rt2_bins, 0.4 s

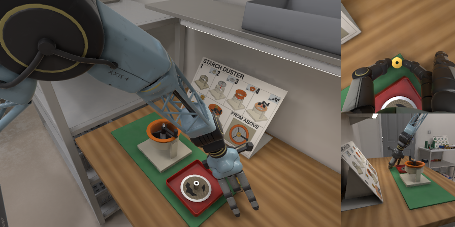R 800 -285 33, 37 -29 -88, -58 -81 2, 25, tips 0 -28 176, 30 103 173, 0 20 177, -30 108 170. Camera 337 -498 686, 49 62 -61, 78 -62 0

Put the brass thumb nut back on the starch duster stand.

0 120 150 172 128 128 111 239 128 128 128 128 128 128 128 127 128 128 125 130
